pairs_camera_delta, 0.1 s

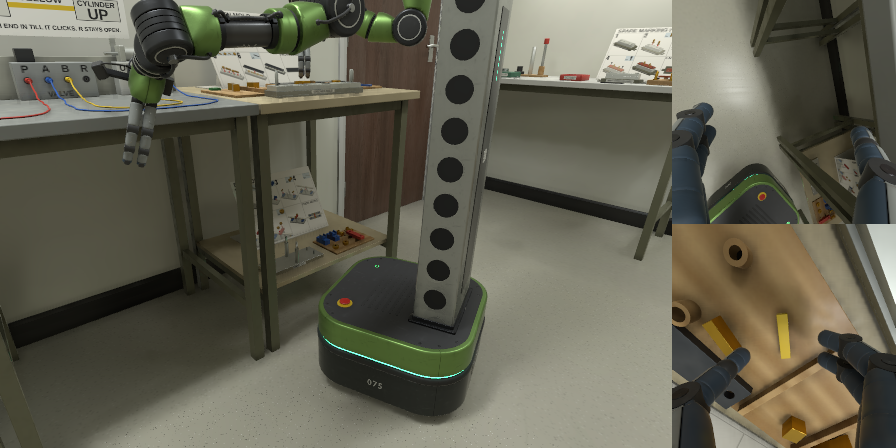R -114 -525 1415, -1 92 40, 16 39 -91, 65, tips 0 -42 146, 12 40 147, -12 40 147. L -384 -165 778, -42 77 48, -35 -63 69, 126, tips 0 75 145, 12 -74 147, -12 -74 147. Base. Camera 974, 1 -92 -39

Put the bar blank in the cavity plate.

R: position x=+0 y=+2 z=+1 rotation rx=+0.1 ry=+0.2 rz=-0.1 grip=+1 index index_x=+0 index_y=+0 index_z=+0 middle middle_x=+0 middle_y=+0 middle_z=+0 | L: position x=+0 y=+0 z=+0 rotation rx=+0.0 ry=+0.0 rz=+0.1 | base forward=+0 left=+0 turn_left=+0.0
